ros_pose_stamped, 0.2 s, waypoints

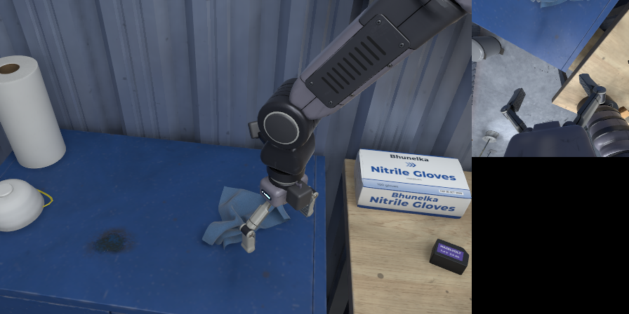R 359 170 213, 0 0 -100, 0 -100 0, 92. Camera 99 439 680, 59 -45 -67, -59 -80 1
pose: {position: {x: 0.3585, y: 0.1697, z: 0.2131}, orientation: {x: -1.000, y: 0.000, z: 0.000, w: 0.000}}
gripper: {position: 0.0920}

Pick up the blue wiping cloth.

idle: true
